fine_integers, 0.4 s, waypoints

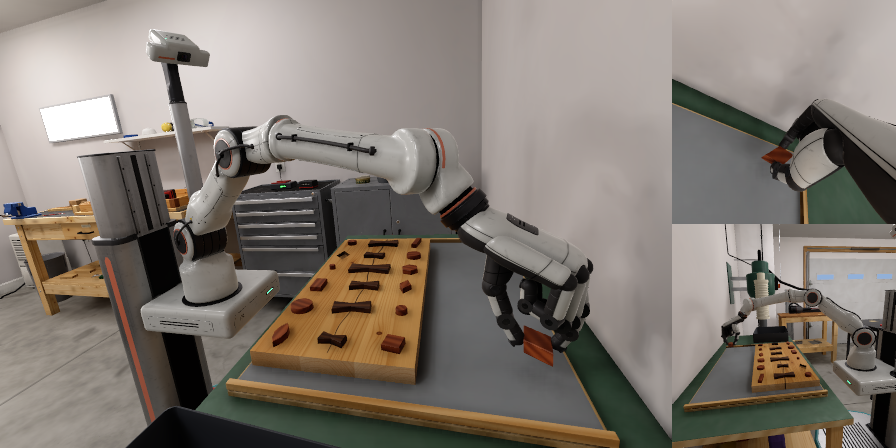R 842 -289 77, 6 -1 -100, 98 -20 6, 15, tips 22 41 176, 22 90 177, 10 63 90, -14 59 81, -31 59 73. Base. Camera 727 -757 369, -31 92 -25, 95 30 -10
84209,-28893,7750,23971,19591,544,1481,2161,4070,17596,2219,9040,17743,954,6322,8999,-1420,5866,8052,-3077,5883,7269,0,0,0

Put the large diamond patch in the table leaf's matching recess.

78101,-22609,9305,23997,19770,497,24,2262,5080,17330,2346,8037,17489,954,6424,8953,-1502,6164,7895,-3008,5860,7237,-17,-39,0
